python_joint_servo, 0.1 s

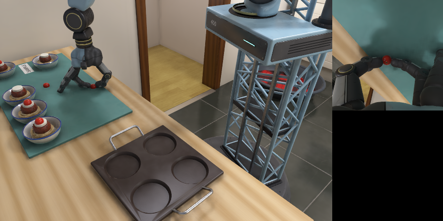R joints 18 48 -5 112 10 20 -13, 614 -223 -2, 0 0 -100, 95 -31 0, 18, tips 0 -23 157, 30 121 160, 0 18 159, -30 121 160. Torso joints 589. Base. Camera 694 754 552, -31 -75 -59, -92 39 -1
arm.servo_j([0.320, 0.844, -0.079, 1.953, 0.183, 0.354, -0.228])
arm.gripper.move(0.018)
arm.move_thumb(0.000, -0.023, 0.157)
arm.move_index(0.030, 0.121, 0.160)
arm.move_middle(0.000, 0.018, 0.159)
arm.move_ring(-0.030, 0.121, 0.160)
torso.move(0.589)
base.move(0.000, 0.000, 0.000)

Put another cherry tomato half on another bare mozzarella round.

arm.servo_j([0.312, 0.813, -0.087, 1.957, 0.179, 0.385, -0.222])
arm.gripper.move(0.003)
arm.move_thumb(0.000, -0.020, 0.156)
arm.move_index(0.030, 0.112, 0.167)
arm.move_middle(0.000, 0.015, 0.158)
arm.move_ring(-0.030, 0.113, 0.166)
